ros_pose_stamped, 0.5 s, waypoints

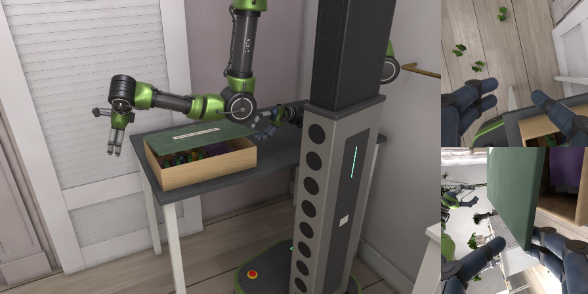R 200 84 170, 12 94 -33, -8 -32 -94, 21, tips 0 -19 145, 12 19 147, -12 18 146. L 320 589 224, 19 26 -95, 87 -49 4, 40, tips 0 29 146, 12 -28 147, -12 -28 147. Base. Camera -675 858 715, 73 -51 -46, -59 -81 -4
right_pose: {position: {x: 0.2004, y: 0.0838, z: 0.1701}, orientation: {x: -0.811, y: 0.066, z: -0.026, w: 0.580}}
right_gripper: {position: 0.0208}
right_thumb: {thumb_x: 0.0000, thumb_y: -0.0192, thumb_z: 0.1447}
right_index: {index_x: 0.0115, index_y: 0.0193, index_z: 0.1466}
right_middle: {middle_x: -0.0115, middle_y: 0.0181, middle_z: 0.1460}
left_pose: {position: {x: 0.3197, y: 0.5886, z: 0.2238}, orientation: {x: -0.851, y: -0.500, z: -0.147, w: 0.065}}
left_gripper: {position: 0.0396}
left_thumb: {thumb_x: 0.0000, thumb_y: 0.0287, thumb_z: 0.1459}
left_index: {index_x: 0.0115, index_y: -0.0279, index_z: 0.1469}
left_middle: {middle_x: -0.0115, middle_y: -0.0281, middle_z: 0.1470}
base: {forward: 0.0000, left: 0.0000, turn_left: 0.000}

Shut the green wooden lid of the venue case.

right_pose: {position: {x: 0.1931, y: 0.0863, z: 0.1581}, orientation: {x: -0.821, y: 0.070, z: -0.033, w: 0.565}}
right_gripper: {position: 0.0199}
right_thumb: {thumb_x: 0.0000, thumb_y: -0.0189, thumb_z: 0.1448}
right_index: {index_x: 0.0115, index_y: 0.0162, index_z: 0.1457}
right_middle: {middle_x: -0.0115, middle_y: 0.0179, middle_z: 0.1461}
left_pose: {position: {x: 0.3198, y: 0.5887, z: 0.2237}, orientation: {x: -0.851, y: -0.499, z: -0.147, w: 0.066}}
left_gripper: {position: 0.0397}
left_thumb: {thumb_x: 0.0000, thumb_y: 0.0288, thumb_z: 0.1459}
left_index: {index_x: 0.0115, index_y: -0.0280, index_z: 0.1469}
left_middle: {middle_x: -0.0115, middle_y: -0.0282, middle_z: 0.1469}
base: {forward: 0.0000, left: 0.0001, turn_left: 0.000}
